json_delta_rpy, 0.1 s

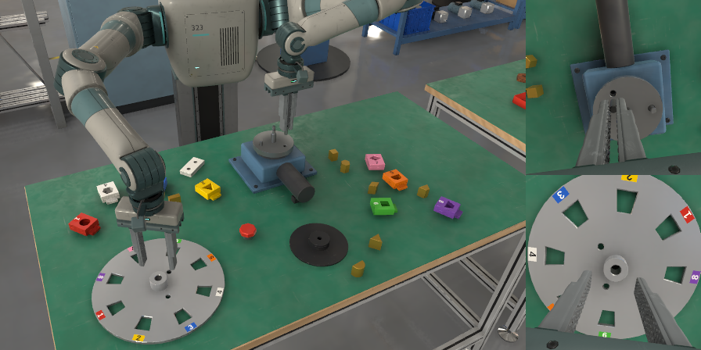R 791 -292 905, -1 0 -100, -42 -91 0, 58. L 454 128 991, -1 0 -100, 17 -98 0, 9. Base. Camera 1550 -297 1717, -75 25 -61, 29 96 2

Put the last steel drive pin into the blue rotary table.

{"left": {"position": {"x": 0.2, "y": 0.5, "z": -7.2}, "grip": 0.00}}
